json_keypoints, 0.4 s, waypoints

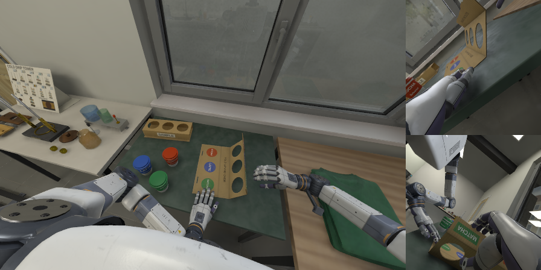R 429 -145 834, -10 83 -55, -6 55 83, 67, tips 15 8 125, 21 90 126, 5 90 125, -13 89 121, -28 93 108. L 278 54 683, 24 0 -97, -97 1 -24, 31, tips 56 -104 74, 27 -144 96, 4 -156 99, -18 -146 97, -40 -124 84. Base. Camera 126 22 1401, 65 19 -74, 28 -96 0
{"right": {"points": [440.2, -244.9, 900.1, 431.4, -169.3, 797.5, 426.0, -121.4, 870.5], "thumb": [15.4, 7.5, 124.6], "index": [20.6, 90.0, 125.7], "middle": [4.5, 90.0, 125.4], "ring": [-12.6, 88.8, 121.5], "little": [-27.7, 93.1, 107.8]}, "left": {"points": [248.5, 54.3, 799.4, 253.0, 54.1, 676.8, 302.6, 53.5, 689.3], "thumb": [55.7, -103.6, 74.4], "index": [26.8, -143.9, 96.1], "middle": [4.3, -155.6, 99.4], "ring": [-17.8, -145.8, 96.7], "little": [-39.8, -124.0, 84.2]}, "base": [0.0, 0.0, 0.000]}

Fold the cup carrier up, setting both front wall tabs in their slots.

{"right": {"points": [440.9, -229.6, 898.7, 431.7, -150.2, 801.2, 426.5, -108.8, 865.9], "thumb": [14.4, 9.9, 124.6], "index": [20.6, 84.5, 125.6], "middle": [4.3, 83.3, 125.4], "ring": [-12.6, 80.4, 121.4], "little": [-27.3, 82.7, 108.9]}, "left": {"points": [248.5, 54.5, 781.8, 257.8, 54.3, 660.6, 296.5, 53.8, 670.1], "thumb": [55.8, -103.5, 74.4], "index": [26.8, -143.3, 96.8], "middle": [4.0, -151.5, 103.6], "ring": [-17.8, -144.3, 97.2], "little": [-39.9, -125.1, 83.3]}, "base": [0.0, 0.2, 0.000]}
